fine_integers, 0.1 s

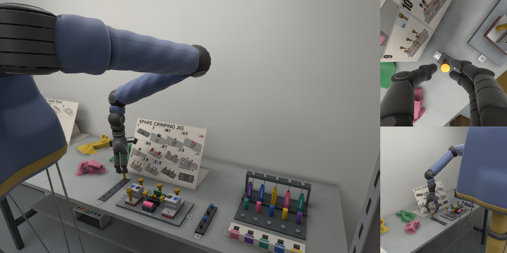R 555 -6 882, 0 0 -100, -87 -49 0, 28, tips 0 -26 177, 15 25 179, -15 25 178. Base. Camera -276 -783 1543, 83 40 -38, 42 -91 -3
55527,-556,88172,-27118,15815,36,2849,0,-2604,17673,1517,2508,17852,-1517,2484,17808,0,0,0

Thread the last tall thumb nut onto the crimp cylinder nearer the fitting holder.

55465,-503,87551,-27096,15813,33,2863,0,-2599,17678,1517,2556,17839,-1517,2430,17797,0,0,2
